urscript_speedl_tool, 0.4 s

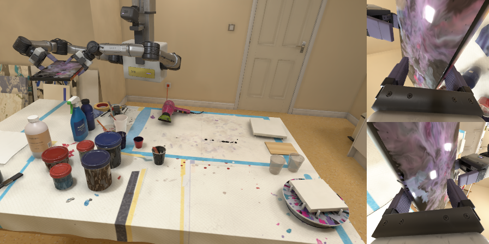R -774 385 1339, 77 64 1, 64 -76 8, 79. L -627 385 1319, -75 64 -18, 64 77 7, 79. Base. Camera 725, 3 48 88, 100 -5 0

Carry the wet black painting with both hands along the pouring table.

speedl(in_tool([0.000, 0.000, 0.000, 0.00, 0.00, 0.00]), a=5) # right
rq_move(41) # right
speedl(in_tool([0.000, 0.000, 0.000, 0.00, 0.00, 0.00]), a=5) # left
rq_move(41) # left
set_base([0.002, -0.005, -0.019])
